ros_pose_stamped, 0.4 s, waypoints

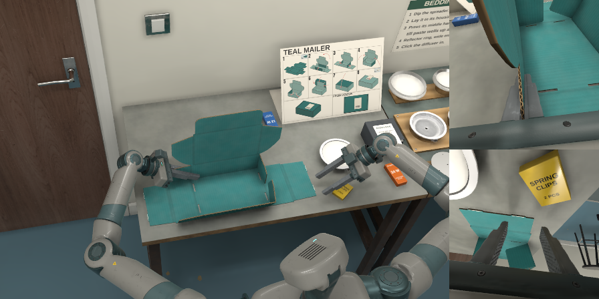R 569 -266 46, 0 71 -71, -100 0 0, 60. L 707 168 21, 1 -85 -52, -100 -1 0, 3. Base. Camera -414 402 1623, 60 -18 -78, -23 -97 5
right_pose: {position: {x: 0.5691, y: -0.2660, z: 0.0457}, orientation: {x: -0.654, y: 0.653, z: 0.270, w: 0.271}}
right_gripper: {position: 0.0599}
left_pose: {position: {x: 0.7072, y: 0.1679, z: 0.0206}, orientation: {x: 0.620, y: -0.613, z: 0.346, w: 0.346}}
left_gripper: {position: 0.0027}
base: {forward: 0.0000, left: 0.0000, turn_left: 0.000}

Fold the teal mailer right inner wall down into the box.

right_pose: {position: {x: 0.5729, y: -0.2632, z: 0.0397}, orientation: {x: -0.656, y: 0.650, z: 0.271, w: 0.270}}
left_pose: {position: {x: 0.7072, y: 0.1705, z: 0.0302}, orientation: {x: 0.601, y: -0.596, z: 0.379, w: 0.375}}
left_gripper: {position: 0.0000}
base: {forward: 0.0000, left: -0.0002, turn_left: 0.000}
